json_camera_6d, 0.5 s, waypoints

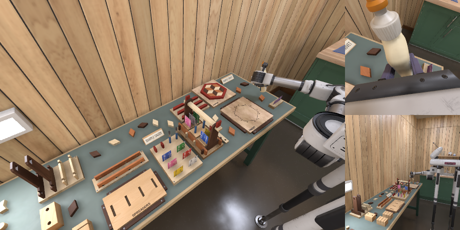R 610 -228 1110, 57 -8 82, 82 7 -57, 37. Base. Camera 809, -4 -69 -72
{"arm": {"position": [0.610, -0.228, 1.110], "rotation": [0.015, -0.995, -0.104, 0.819, 0.071, -0.570], "gripper": 0.037}, "base": [0.000, 0.000, 0.000]}

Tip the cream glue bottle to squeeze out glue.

{"arm": {"position": [0.621, -0.250, 1.213], "rotation": [0.304, -0.885, -0.353, 0.751, 0.450, -0.482], "gripper": 0.035}, "base": [0.000, 0.000, 0.000]}
